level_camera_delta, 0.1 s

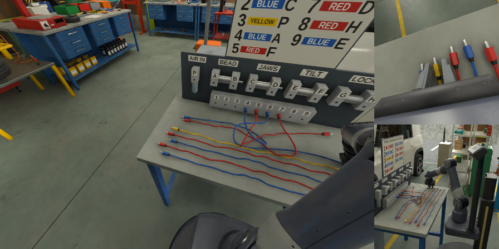R 654 514 233, 54 82 -19, -32 -1 -95, 24. Base. Camera 531, 0 73 69, 100 0 0

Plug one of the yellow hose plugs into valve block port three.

R489500504 B500500500
